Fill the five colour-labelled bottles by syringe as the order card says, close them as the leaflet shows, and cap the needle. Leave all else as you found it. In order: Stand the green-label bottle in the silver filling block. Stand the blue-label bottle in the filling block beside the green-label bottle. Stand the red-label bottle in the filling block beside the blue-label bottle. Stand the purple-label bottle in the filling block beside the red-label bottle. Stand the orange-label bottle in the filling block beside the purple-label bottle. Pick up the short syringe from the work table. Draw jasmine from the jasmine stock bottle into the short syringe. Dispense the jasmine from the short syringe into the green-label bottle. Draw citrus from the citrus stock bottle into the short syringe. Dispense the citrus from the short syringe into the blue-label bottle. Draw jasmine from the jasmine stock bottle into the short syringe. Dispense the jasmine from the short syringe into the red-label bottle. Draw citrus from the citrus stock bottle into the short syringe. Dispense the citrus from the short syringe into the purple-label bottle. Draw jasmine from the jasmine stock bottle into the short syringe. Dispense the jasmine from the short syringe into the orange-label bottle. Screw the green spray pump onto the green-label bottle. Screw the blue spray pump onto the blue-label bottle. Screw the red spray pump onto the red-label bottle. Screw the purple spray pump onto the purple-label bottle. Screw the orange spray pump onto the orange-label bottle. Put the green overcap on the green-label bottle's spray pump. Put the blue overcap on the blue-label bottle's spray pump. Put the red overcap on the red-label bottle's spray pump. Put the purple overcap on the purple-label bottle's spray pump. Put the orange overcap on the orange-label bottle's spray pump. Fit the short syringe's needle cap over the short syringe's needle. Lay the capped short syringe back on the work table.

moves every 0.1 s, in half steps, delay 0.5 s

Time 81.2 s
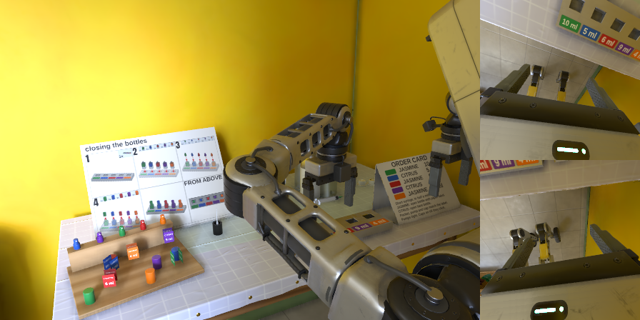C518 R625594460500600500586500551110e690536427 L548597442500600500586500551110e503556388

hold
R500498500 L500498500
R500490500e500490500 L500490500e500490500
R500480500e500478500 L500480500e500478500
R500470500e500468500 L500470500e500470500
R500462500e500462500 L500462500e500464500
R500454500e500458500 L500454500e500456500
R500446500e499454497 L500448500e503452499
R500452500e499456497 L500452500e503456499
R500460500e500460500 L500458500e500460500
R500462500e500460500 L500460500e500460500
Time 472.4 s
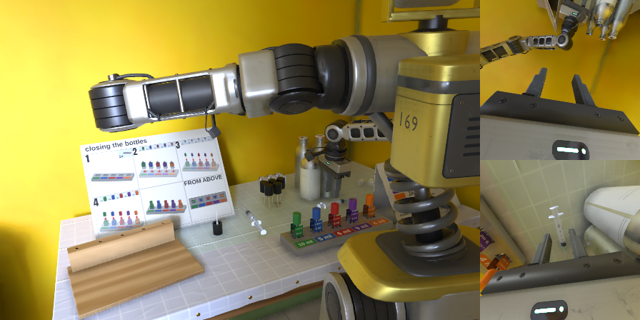C518 R570621527497599510464489593045e627554477 L518546497590526536463500593049e448525408

hold
hold
hold
hold
hold
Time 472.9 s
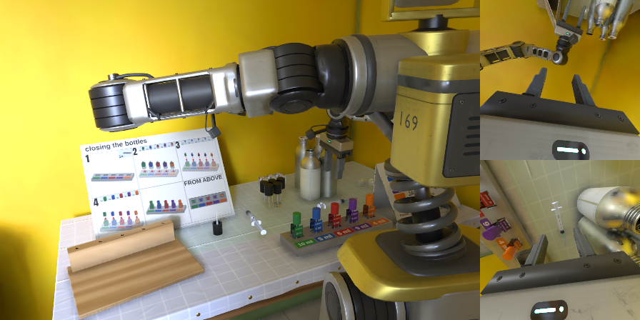C518 R570606526497599510464489593050e631550479 L518546497590526536463500593049e448525409

hold
hold
hold
hold
hold
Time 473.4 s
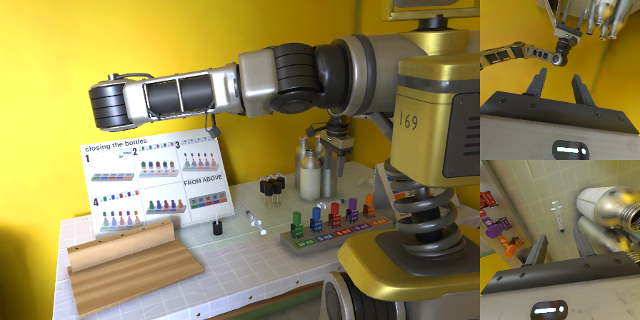C518 R570605526497599510464490593050e631550479 L518546497590526536463500593049e448525409

hold
hold
hold
hold
hold
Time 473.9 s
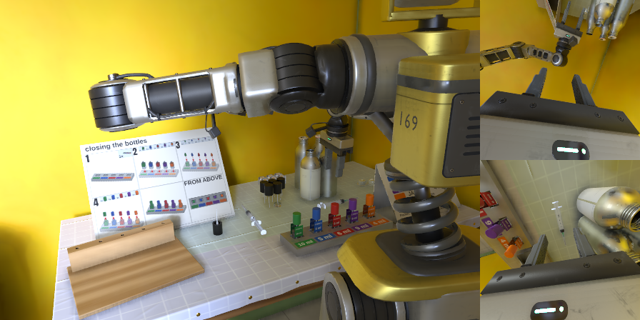C518 R570605526497599510464490593050e631550479 L518546497590526536463500593049e448525409

hold
hold
hold
hold
hold
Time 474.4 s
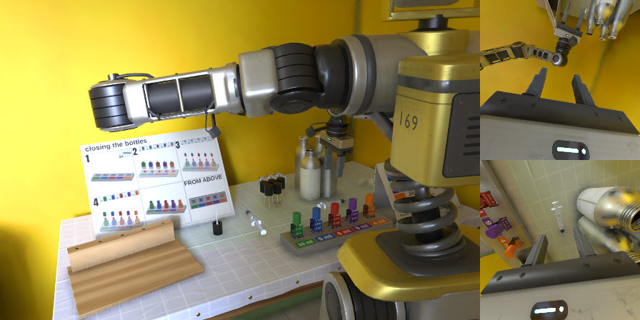C518 R570605526497599510464490593050e631550479 L518546497590526536463500593049e448525409

hold
hold
hold
hold
hold
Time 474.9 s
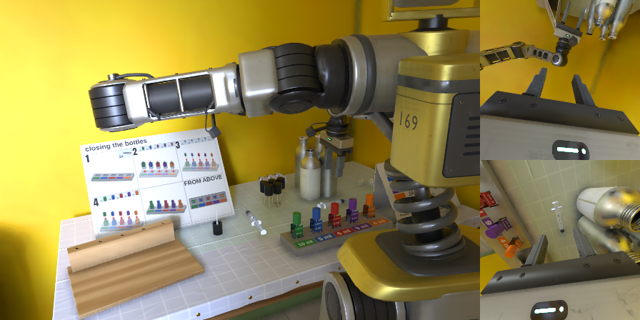C518 R570605526497599510464490593050e631550479 L518546497590526536463500593049e448525409

hold
hold
hold
hold
hold
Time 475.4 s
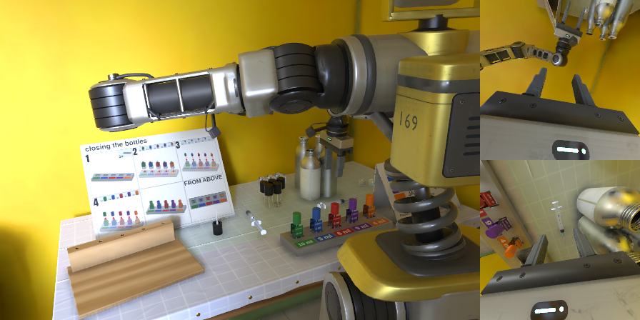C518 R570605526497599510464490593050e631550479 L518546497590526536463500593049e448525409

hold
hold
hold
hold
hold
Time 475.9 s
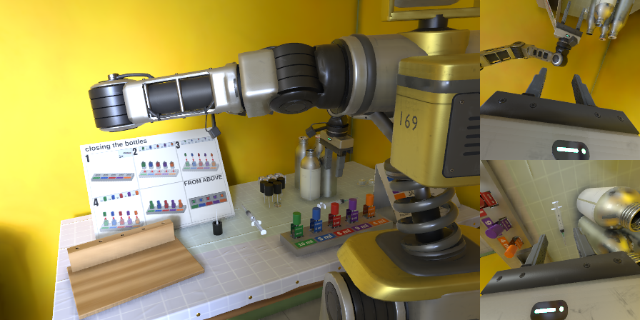C518 R570605526497599510464490593050e631550479 L518546497590526536463500593049e448525409

hold
hold
hold
hold
hold
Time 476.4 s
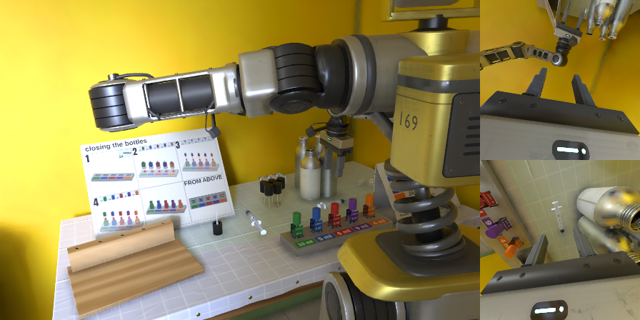C518 R570605526497599510464490593050e631550479 L518546497590526536463500593049e448525409

hold
hold
hold
hold
hold
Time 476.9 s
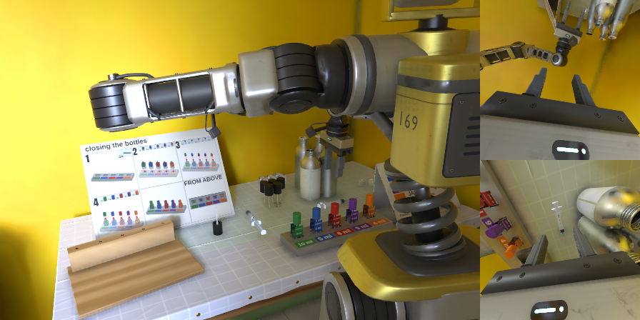C518 R570605526497599510464490593050e631550479 L518546497590526536463500593049e448525409

hold
hold
hold
hold
hold
